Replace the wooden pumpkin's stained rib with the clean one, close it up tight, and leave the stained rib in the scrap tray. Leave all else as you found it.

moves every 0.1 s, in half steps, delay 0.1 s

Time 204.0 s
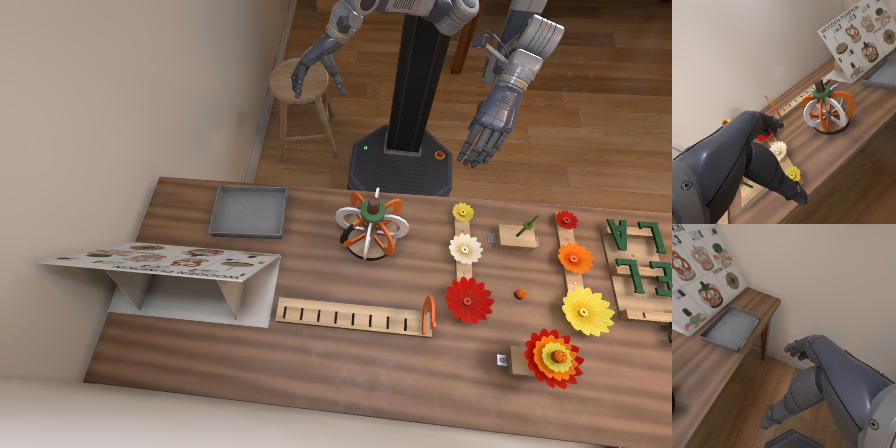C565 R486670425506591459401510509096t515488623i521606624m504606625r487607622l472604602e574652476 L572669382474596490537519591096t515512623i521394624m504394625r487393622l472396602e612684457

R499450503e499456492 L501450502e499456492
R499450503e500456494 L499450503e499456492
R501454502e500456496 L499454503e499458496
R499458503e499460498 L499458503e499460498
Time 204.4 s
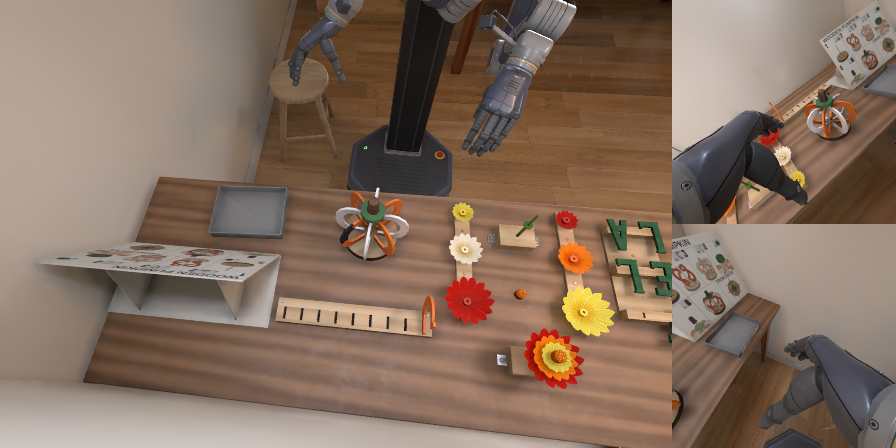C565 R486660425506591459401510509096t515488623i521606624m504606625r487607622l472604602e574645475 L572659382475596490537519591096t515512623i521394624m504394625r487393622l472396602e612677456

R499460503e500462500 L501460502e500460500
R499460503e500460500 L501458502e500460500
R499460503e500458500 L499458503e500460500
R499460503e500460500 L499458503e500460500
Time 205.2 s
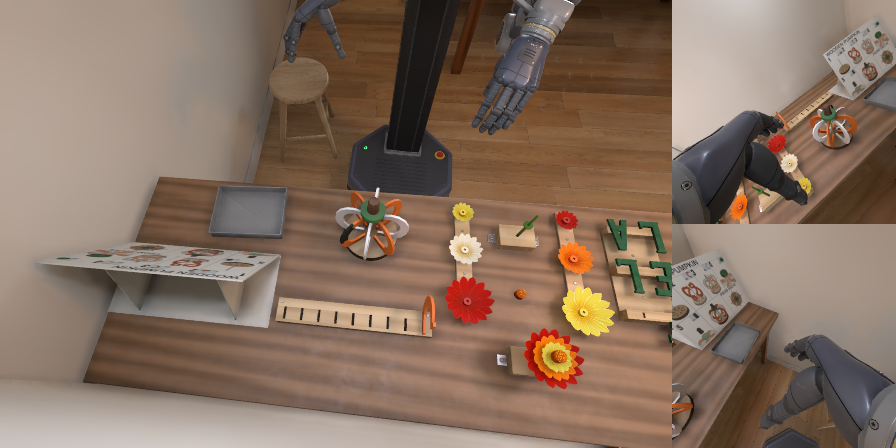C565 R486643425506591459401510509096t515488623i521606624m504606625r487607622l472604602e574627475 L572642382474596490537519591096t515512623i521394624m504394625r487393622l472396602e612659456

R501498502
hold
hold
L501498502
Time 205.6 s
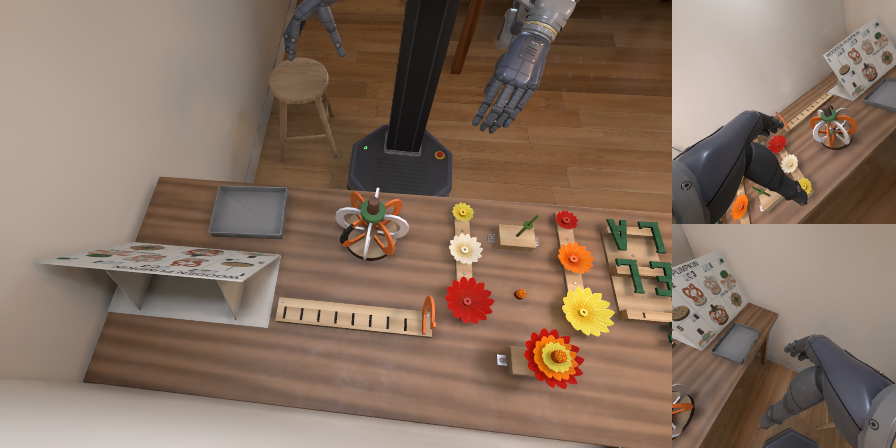C565 R486643425506591459401510509096t515488623i521606624m504606625r487607622l472604602e574625476 L572642382475596490537519591096t515512623i521394624m504394625r487393622l472396602e612657457

hold
Rr500499500
Ri501500500m501500500r500480501l501492504
Ri502500500m502500500r501448487l503463506
Ri502500500r502438457l507439486
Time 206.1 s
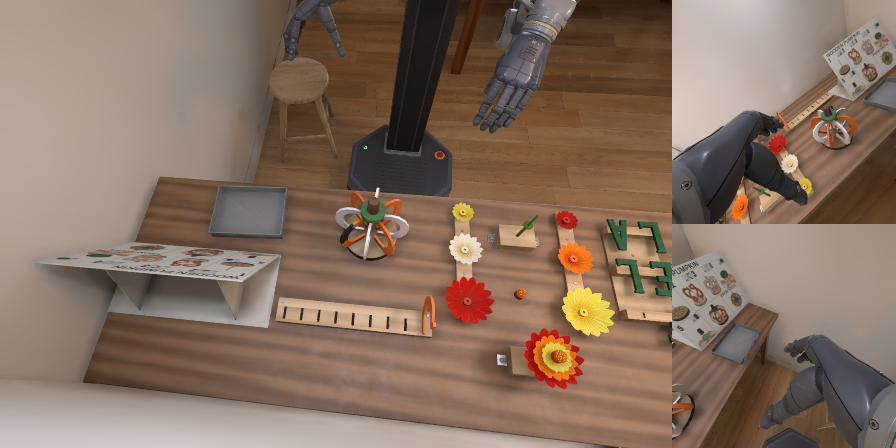C565 R486643425506591459401510509096t515488623i522605624m505606625r488581621l473591608e574625476 L572642382474596490537519591096t515512623i521394624m504394625r487393622l472396602e612657457

Rr502459447l506448460
Rl504474456
Rr501499488l500497475
Rr501500498l501500492
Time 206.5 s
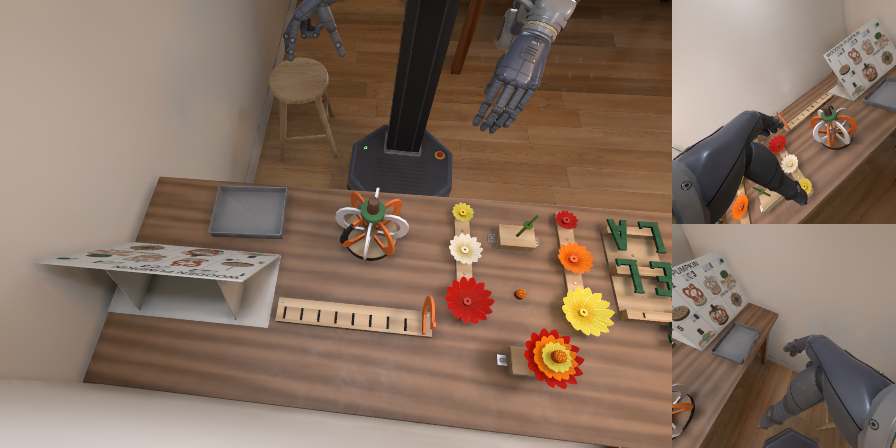C565 R486643425506591459401510509096t515488623i523606624m506606625r490540569l478538565e574625476 L572642382474596490537519591096t515512623i521394624m504394625r487393622l472396602e612657457

Rr500500498l501500498
Rr500501496l500500496 Lr500502500
Rr500500498l500500498 Li501500500m501500500r500520501l501508504
Rr500500499l500500498 Li502500500r501551487l503537506
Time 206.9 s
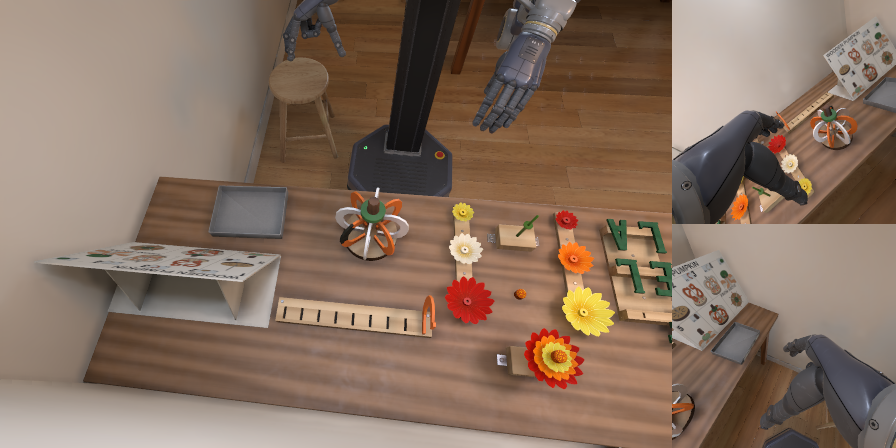C565 R486643425506591459401510509096t515488623i523606624m506606625r490540567l479539561e574625476 L572642382474596490537519591096t515512623i521394624m504394625r487395622l472396602e612657457

Rl500500499 Li502500500m502500500r502562457l507561486
Lr502541448l506552460
Lr502514463l504526456
Lr501501487
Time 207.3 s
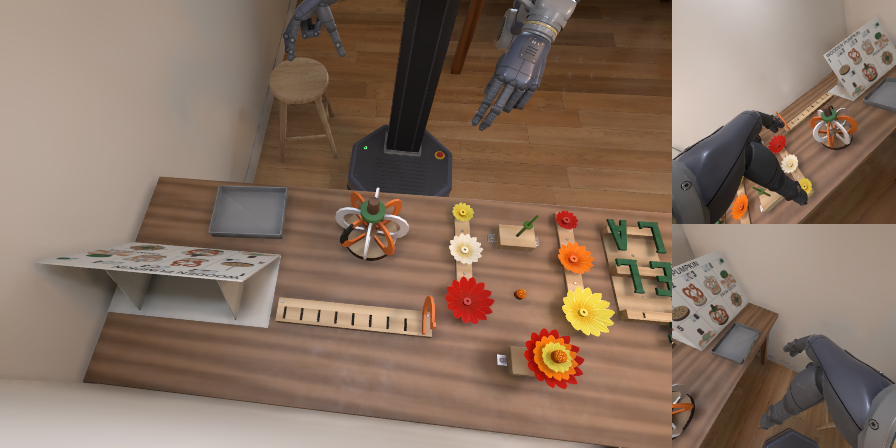C565 R486643425506591459401510509096t515488623i523606624m506606625r490540567l479539560e574625476 L572642382474596490537519591096t515512623i523394624m506394625r490460572l479462571e612657457

hold
L503500501499502498500t500496501i500507501m500504500r500499496l500499495
L520504492493508494500t500488501i500515501m500512500
L543508479487518490500i501514501m500512500
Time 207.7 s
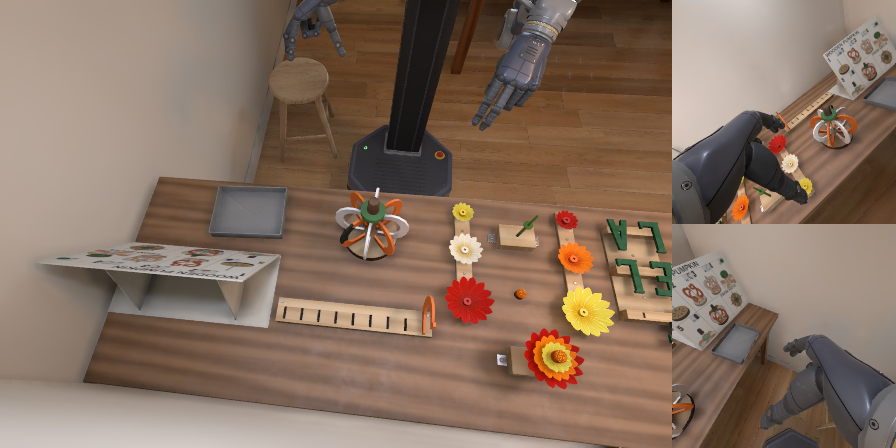C565 R486643425506591459401510509096t515488623i523606624m506606625r490540567l479539560e574625476 L573642382475596490539520590096t515510624i523399625m506396625r490460567l478461561e612657457

L569514467483528483500t500487500i501511500m500512500
L587520458479534478500t500493500i500504500m500510500
L594522455475538475500t500494500i500504500m500505500
L595522452475540473500t500498500i500499500m501500500
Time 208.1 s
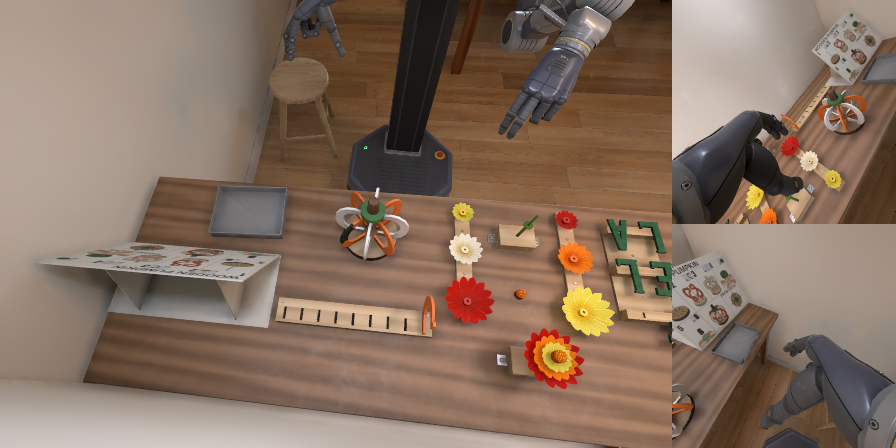C565 R486643425506591459401510509096t515488623i523606624m506606625r490540567l479539560e574625476 L590646373486597481560524576068t515496624i524413626m506412625r490459566l478461560e615657456

L591522454476538473500t500490500i500504500m500503500r500500499l501500499
L587522458479536474500t500498500i500501500m500502500r500501500l501500500
L569516469483528479500t500491500i500505500m500506500r500500499l500500499
L548510479488520485500t500503500i500499500m500501500r500500501l500500501
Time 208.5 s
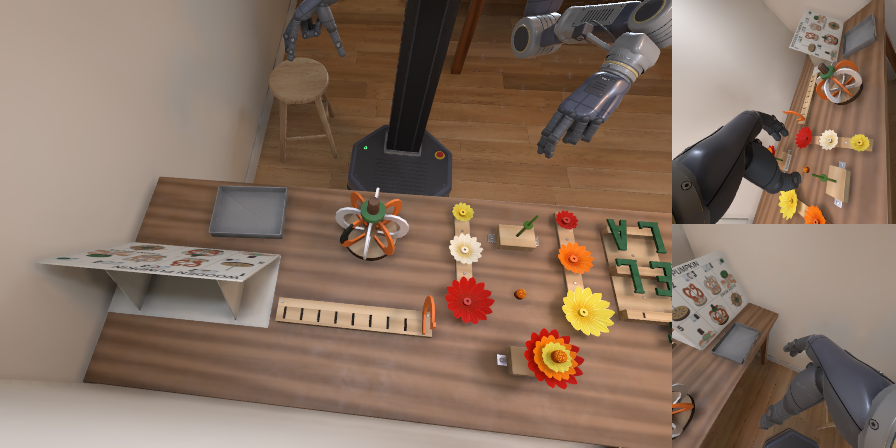C565 R486643425506591459401510509096t515488623i523606624m506606625r490540567l479539560e574625476 L610651363497595468583521552060t515490624i524415626m506414625r490460566l479461559e620654449

L522504491495510491500i500499500
L504500499m500498500
L499498503499500498500
L497498503
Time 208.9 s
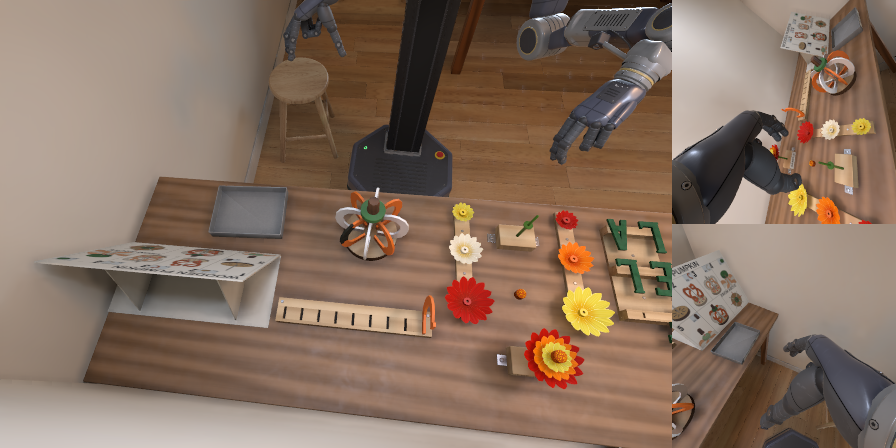C565 R486643425506591459401510509096t515488623i523606624m506606625r490540567l479539560e574625476 L615652360499593464587518546062t515492624i524415626m506415625r490460566l479461560e622653446

Ll500500499
R498498501
R497496499498500501500
R497494497
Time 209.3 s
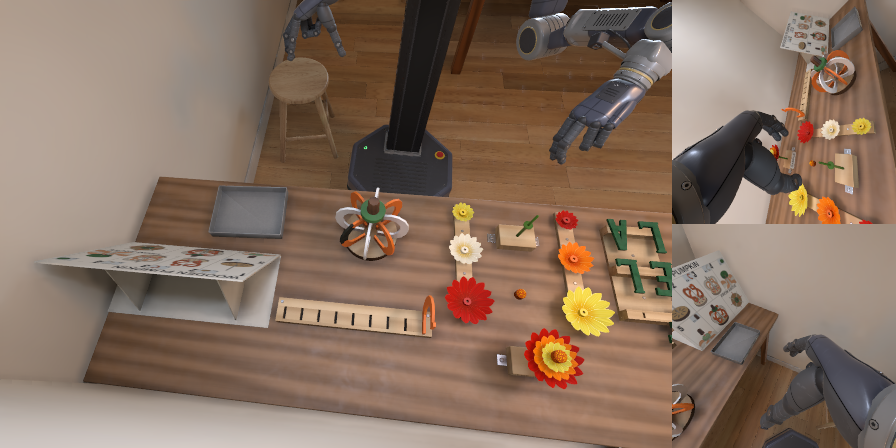C565 R486642425506591459401510509096t515488623i523606624m506606625r490540567l479539560e574625476 L615652360500593464587518545063t515492624i524415626m506414625r490460566l479461559e622653446

R494490496496500501500e491508493
R493486492497500503500e488514492
R493482488495498504500e487514488
R492478486495498504500e485514484
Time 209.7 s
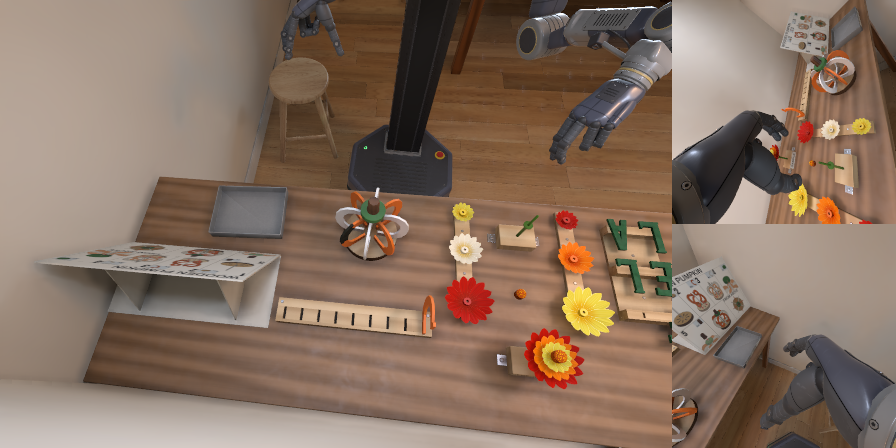C565 R485639423504590457401508508096t515488623i523606624m506606625r490540567l479539560e572627474 L615652360500593464587518545063t515492624i524415626m506414625r490460566l479461559e622653446

R490474485493498505500e483514483
R491472482493498505500e480516482
R491468482494498507500e478520481
R491466482495498508500e475522480
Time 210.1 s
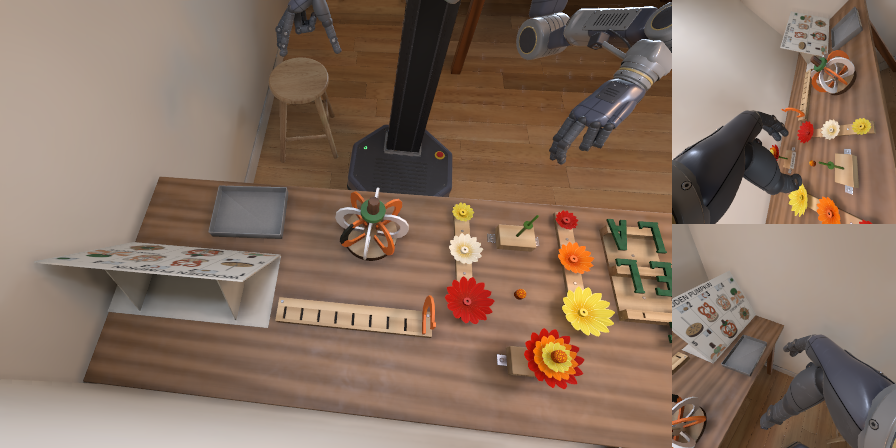C565 R483633418501588453400504506096t515488623i523606624m506606625r490540567l479539560e568630470 L615652360500593464587518545063t515492624i524415626m506414625r490460566l479461559e622653446

R490464480493496509500e472522479
R493462481494496511500e469524480
R493460481496496512500e466524479
R495460483496496512500e462524480
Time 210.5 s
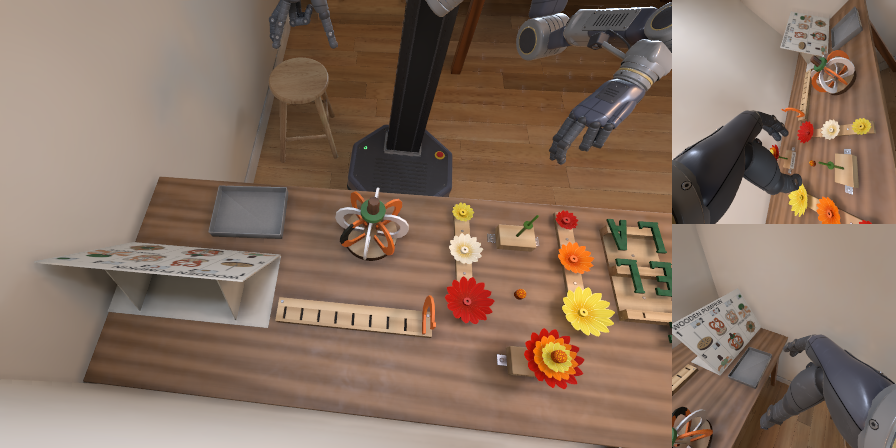C565 R481625413495586450400496504096t515488623i523606624m506606625r490540567l479539560e561635465 L615652360500593464587518545063t515492624i524415626m506414625r490460566l479461559e622653446

R498462484497494514500e457528484
R499464486500492517500e454530486
R496468491506492521500e449532490
R494474496513490529500e441536497
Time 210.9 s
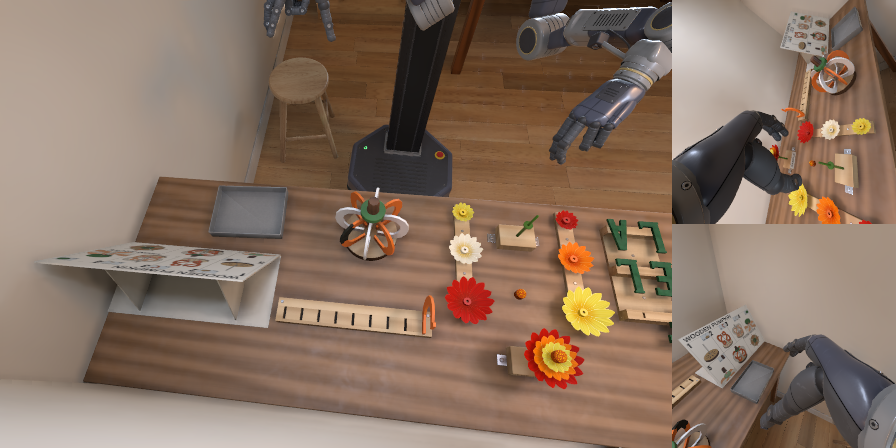C565 R481617410487585449401485499096t515488623i523606624m506606625r490540567l479539560e554640463 L615652360500593464587518545063t515492624i524415626m506414625r490460566l479461559e622653446

R491482504526484539500e431544510
R484494513540482547500e422548526
R475508523551480553500e422546543
R469516531560480556500e427542556
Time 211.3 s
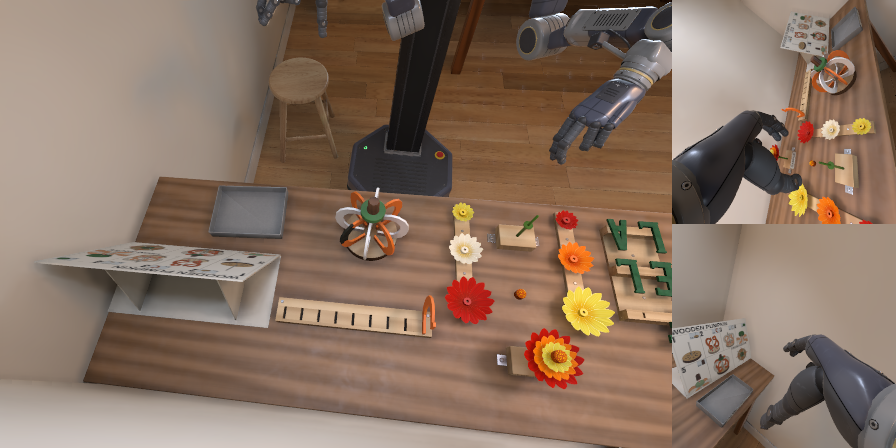C565 R477615411464587467412456481096t515488623i523606624m506606625r490540567l479539560e539649465 L615652360500593464587518545063t515492624i524415626m506414625r490460566l479461559e622653446

R468516538567480556500e433536565
R467516541573482555500e436528572
R467516543577484554500e438520578
R470516544579484553500e442514583
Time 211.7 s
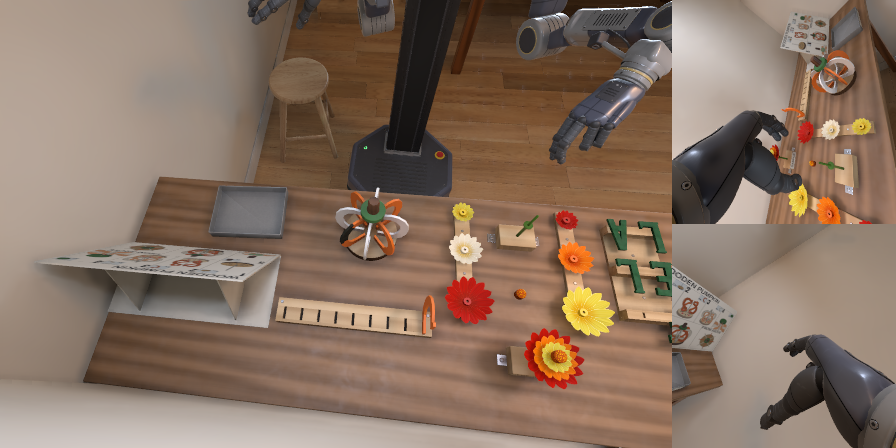C565 R469618421430571503441445442096t515488623i523606624m506606625r490540567l479539560e523657479 L615652360500593464587518545063t515492624i524415626m506414625r490460566l479461559e622653446

R472516545582486552500e446506588
R476516544586486550500e451498590
R483518539587486546500
R492528533588482543500e464480596
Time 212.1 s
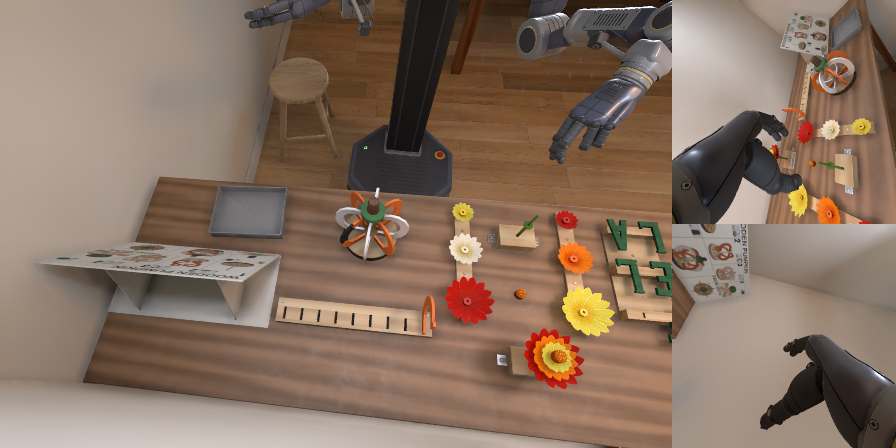C565 R462620431407527526467475409096t515488623i523606624m506606625r490540567l479539560e510659498 L615652360500593464587518545063t515492624i524415626m506414625r490460566l479461559e622653446

R511554511585472531500e477476590
R539584478562464504500e500482560
R570596447527462475500e519494516
R592592423499464453500e526506484
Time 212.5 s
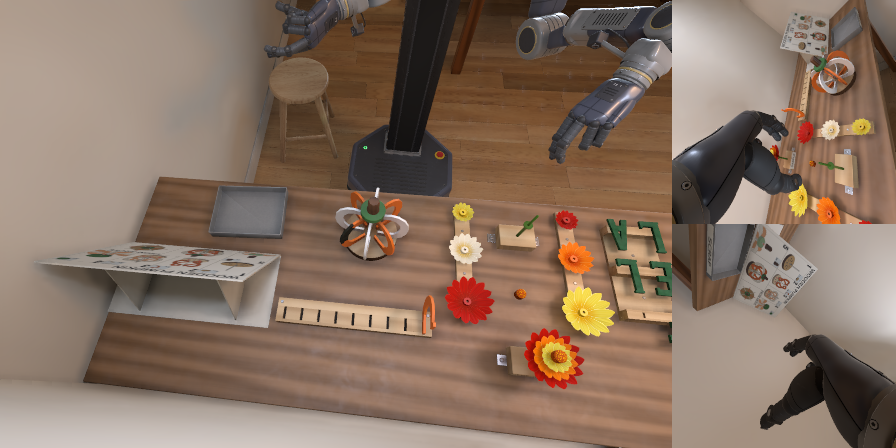C565 R467634429401502510491522403096t515488623i523606624m506606625r490540567l479539560e505654517 L615652361500593464587518545063t515492624i524415626m506414625r490460566l479461559e622653446

R608576408481466441500e526514462
R616556407475470437500e522516451
R622538410473472436500e514514447
R622522416473474437500e507510446
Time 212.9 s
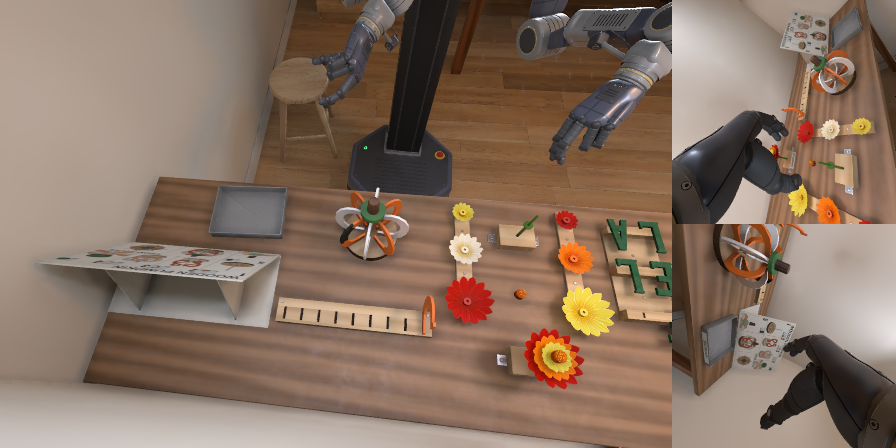C565 R496652405414548480525504403096t515488623i523606624m506606625r490540567l479539560e511657507 L615652360500593464587518545063t515492624i524415626m506414625r490460566l479461559e622653446

R619510426477474440500e500508446
R614504434481474445500e495508448
R607500445485476450500e489506451
R600496454488478453500e484502453
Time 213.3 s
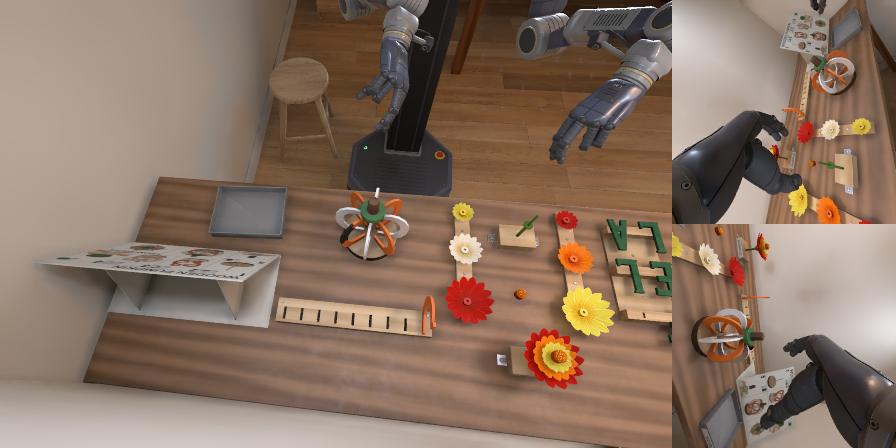C565 R519655391441571460538481409096t515488623i523606624m506606625r490540567l479539560e511659499 L615652360500593464587518545063t515492624i524415626m506414625r490460566l479461559e622653446

R594496466493480455500e481498456
R580500475497482458500e477498462
R573502484499482464500e474498467
R563506491502486467500e473496470
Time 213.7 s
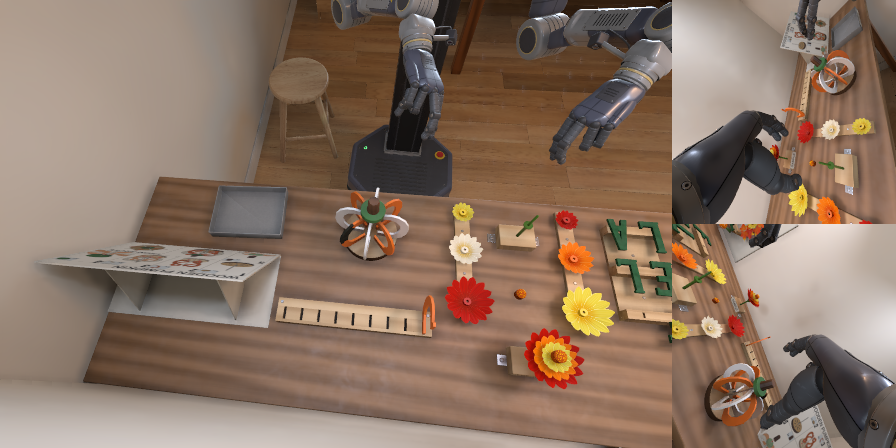C565 R541655384473583451542465416096t515488623i523606624m506606625r490540567l479539560e507659489 L615652360500593464587518545063t515492624i524415626m506414625r490460566l479461559e622653446

R554510496505486470500e472494472
R545514500507488474500e472494477
R538518504508490477500e470494479
R533518507510492481500e472492483
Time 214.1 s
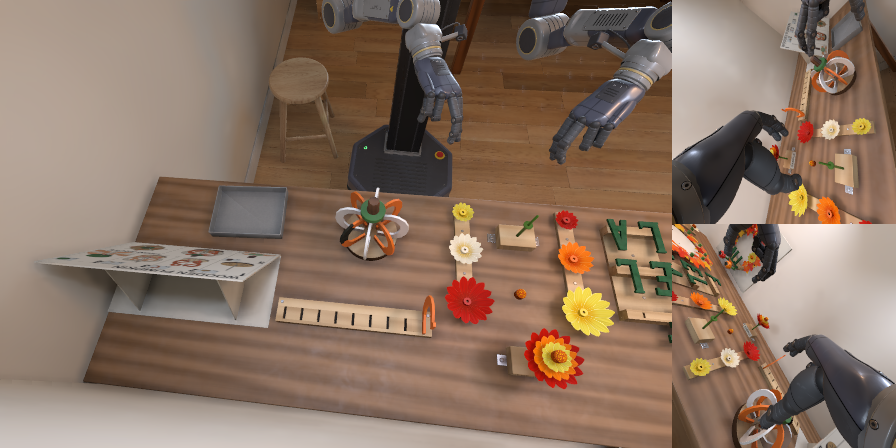C565 R554659383498589455542460419096t515488623i523606624m506606625r490540567l479539560e500658482 L615652360500593464587518545063t515492624i524415626m506414625r490460566l479461559e622653446

R525518510511494483500e475492486
R519518510509494486500e476494488
R514518509510496487500e477494490
R510516509508498488500e479494491
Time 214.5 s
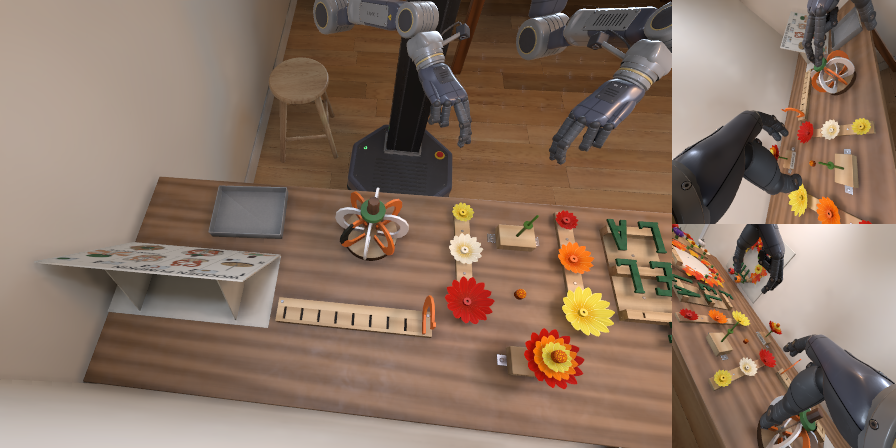C565 R559663385508592461541462417096t515488623i523606624m506606625r490540567l479539560e496656480 L615652360500593464587518545063t515492624i524415626m506414625r490460566l479461559e622653446

R508514510507498491500e483496494
R505512509506498493500e487496494
R503508507505498496500e490496495
R502504506e492498497
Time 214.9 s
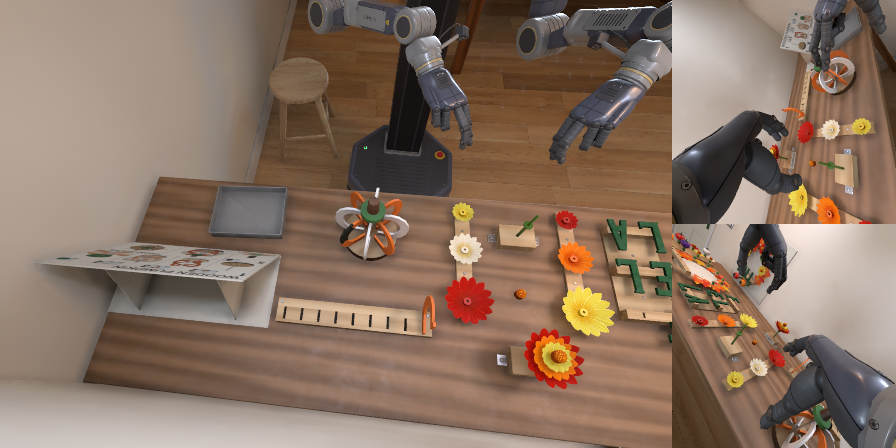C565 R561667387515593467540464416096t515488623i523606624m506606625r490540567l479539560e492655479 L615652360500593464587518545063t515492624i524415626m506414625r490460566l479461559e622653446

R500502504e497498497
hold
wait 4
R500498504
hold
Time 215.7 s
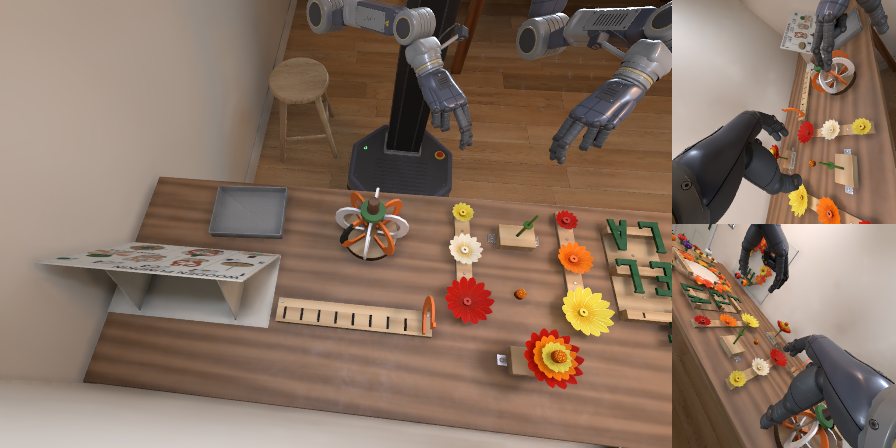C565 R561667387515593467540464416096t515488623i523606624m506606625r490540567l479539560e492655479 L615652360500593464587518545063t515492624i524415626m506414625r490460566l479461559e622653446

hold
R499498503
B503499498
B511496494
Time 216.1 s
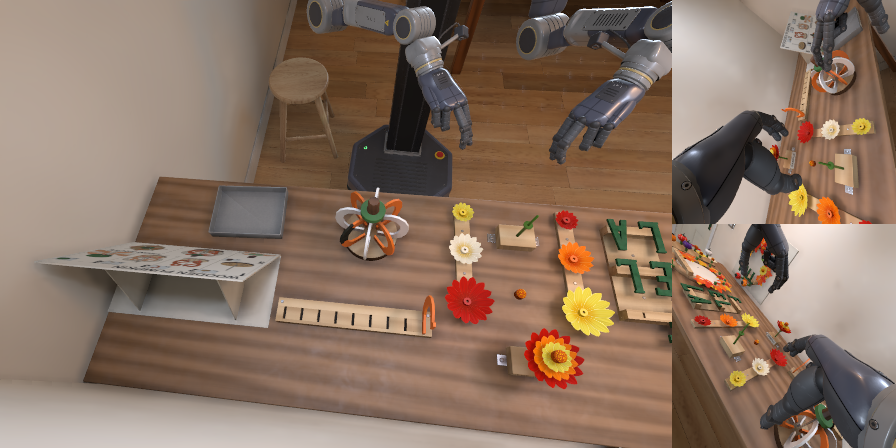C565 R561667387515593467540464416096t515488623i523606624m506606625r490540567l479539560e492655479 L614652360500593464587518545063t515492624i524415626m506414625r490460566l479461559e622653446

B522493488
R494502496501500497500 B532490482
B541487477
B547484473
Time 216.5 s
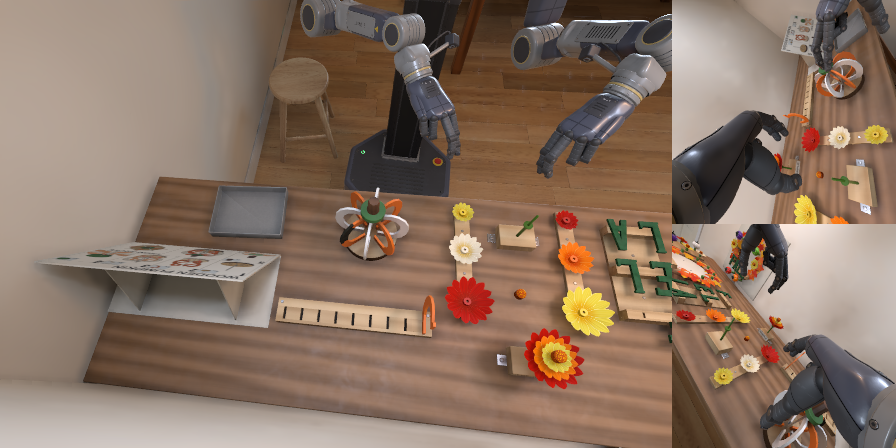C565 R552666378514593467536464414096t515488623i523606624m506606625r490540567l479539560e487655474 L604651349498593464589518542063t515492624i524415626m506414625r490460566l479461559e616653436

B550483471
B550482471
B548483472
B544485474
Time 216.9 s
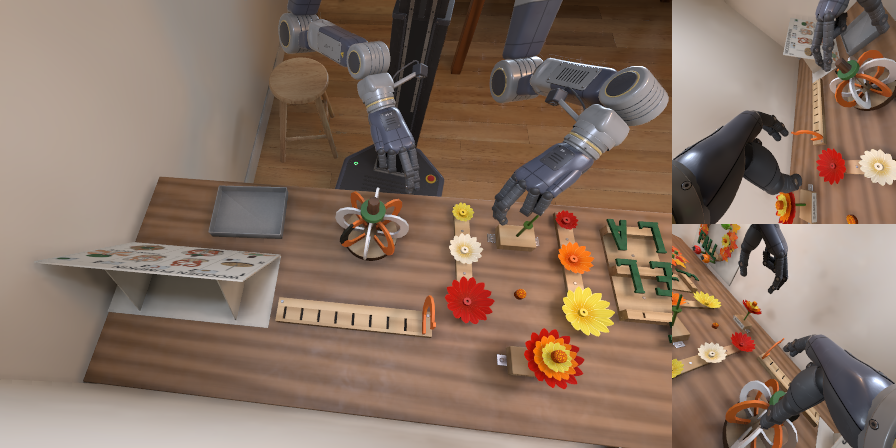C565 R526667356511593466527464411096t515488623i523606624m506606625r490540567l479539560e470655458 L575652322495593465593518533063t515492624i524415626m506414625r490460566l479461559e595653406

B538487478
B530490483
B520494488
B510497494
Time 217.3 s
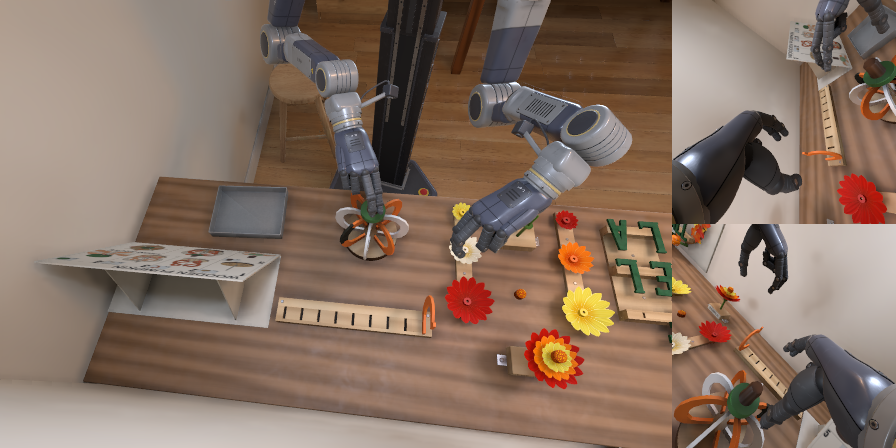C565 R511667346509593465522464409096t515488623i523606624m506606625r490540567l479539560e462655451 L557652309493593465595517527063t515492624i524415626m506414625r490460566l479461559e582653392

hold
hold
hold
hold
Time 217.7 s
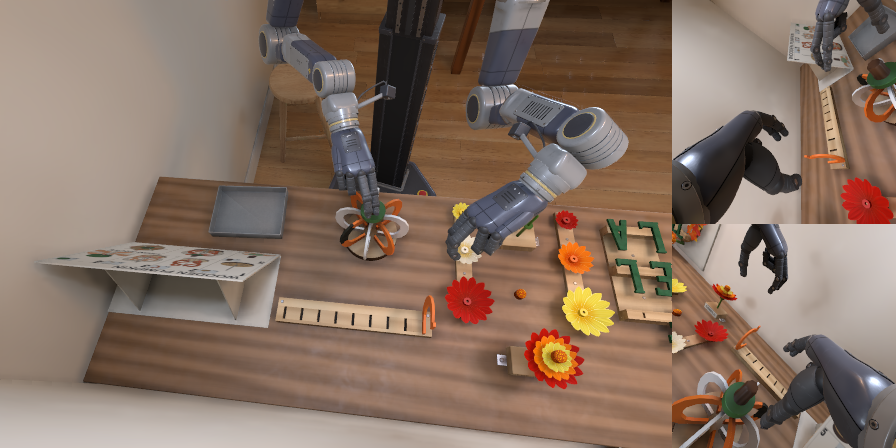C565 R511666347509593465522464410096t515488623i523606624m506606625r490540567l479539560e461655450 L558651310492593464595518527063t515492624i524415626m506414625r490460566l479461559e582653392

hold
hold
hold
hold
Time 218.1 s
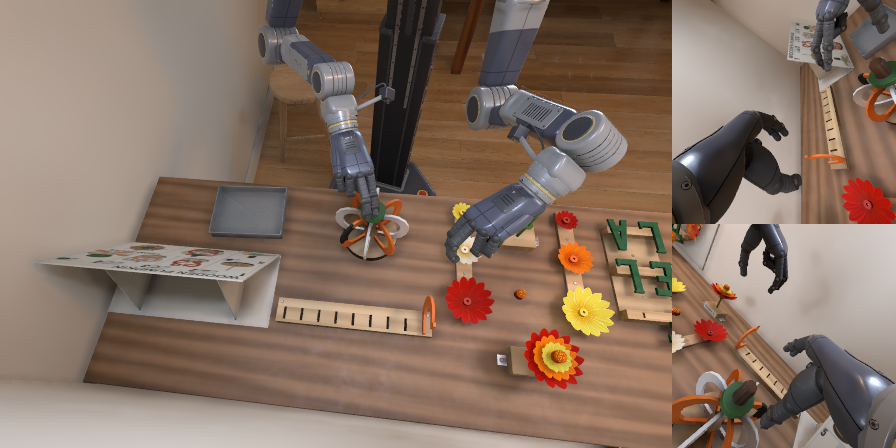C565 R510667346509593465522464409096t515488623i523606624m506606625r490540567l479539560e461655450 L557652309493593465595518527063t515492624i524415626m506414625r490460566l479461559e582653391

hold
R502498503505512497500t500502501i500497501m500498500
R505498504510528493500t500510501i500487501m500490500
R509498503515540493500t500511501i500486501m500488500
